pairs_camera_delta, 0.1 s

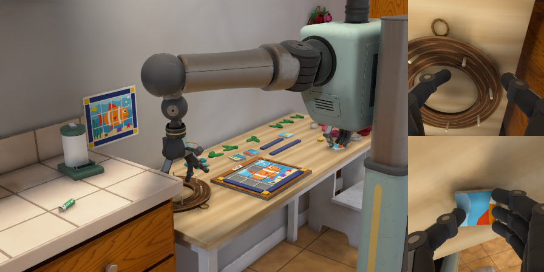R 537 27 1962, 2 95 32, 90 -16 41, 31, tips 0 -22 145, 23 27 146, 0 27 146, -23 27 146. L -77 137 1453, 3 94 33, -67 27 -69, 60, tips 0 39 145, 23 -101 131, 0 -38 147, -23 -102 129. Base. Camera 1410, -3 -95 -32

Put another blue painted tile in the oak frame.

R: position x=-5 y=-18 z=-9 rotation rx=+0.0 ry=+1.0 rz=+0.3 grip=-15 thumb thumb_x=+0 thumb_y=+12 thumb_z=-4 index index_x=+0 index_y=-5 index_z=-1 middle middle_x=+0 middle_y=-4 middle_z=-1 ring ring_x=+0 ring_y=-5 ring_z=-1 | L: position x=+0 y=+0 z=+0 rotation rx=+0.1 ry=+0.0 rz=+0.0 grip=-1 thumb thumb_x=+0 thumb_y=+1 thumb_z=+0 index index_x=+0 index_y=-3 index_z=-3 middle middle_x=+0 middle_y=+0 middle_z=+0 ring ring_x=+0 ring_y=+0 ring_z=+0 | base forward=+0 left=+0 turn_left=+0.0
